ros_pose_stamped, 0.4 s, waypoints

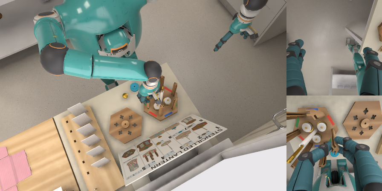R 444 3 1020, 1 -6 -100, 1 -100 6, 1, tips 0 -10 145, 12 8 147, -12 9 146. L 416 433 1107, 0 0 -100, 0 -100 0, 126, tips 0 75 145, 12 -74 147, -12 -74 147. Base. Camera 733 -149 1885, -33 15 -93, 47 88 -3
right_pose: {position: {x: 0.4441, y: 0.0025, z: 1.0197}, orientation: {x: 0.999, y: 0.007, z: 0.002, w: 0.031}}
right_gripper: {position: 0.0010}
right_thumb: {thumb_x: 0.0000, thumb_y: -0.0095, thumb_z: 0.1447}
right_index: {index_x: 0.0115, index_y: 0.0085, index_z: 0.1465}
right_middle: {middle_x: -0.0115, middle_y: 0.0087, middle_z: 0.1462}
left_pose: {position: {x: 0.4161, y: 0.4328, z: 1.1069}, orientation: {x: -1.000, y: 0.000, z: 0.002, w: 0.001}}
left_gripper: {position: 0.1261}
left_thumb: {thumb_x: 0.0000, thumb_y: 0.0751, thumb_z: 0.1454}
left_index: {index_x: 0.0115, index_y: -0.0741, index_z: 0.1465}
left_middle: {middle_x: -0.0115, middle_y: -0.0741, middle_z: 0.1465}
base: {forward: 0.0000, left: 0.0000, turn_left: 0.000}

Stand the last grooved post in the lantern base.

right_pose: {position: {x: 0.4444, y: 0.0024, z: 1.0137}, orientation: {x: 0.999, y: 0.009, z: 0.010, w: 0.030}}
right_gripper: {position: 0.0000}
right_thumb: {thumb_x: 0.0000, thumb_y: 0.0046, thumb_z: 0.1379}
right_index: {index_x: 0.0115, index_y: -0.0045, index_z: 0.1406}
right_middle: {middle_x: -0.0115, middle_y: -0.0036, middle_z: 0.1409}
left_pose: {position: {x: 0.4163, y: 0.4325, z: 1.1068}, orientation: {x: -1.000, y: 0.001, z: 0.002, w: 0.002}}
base: {forward: -0.0001, left: 0.0001, turn_left: 0.000}
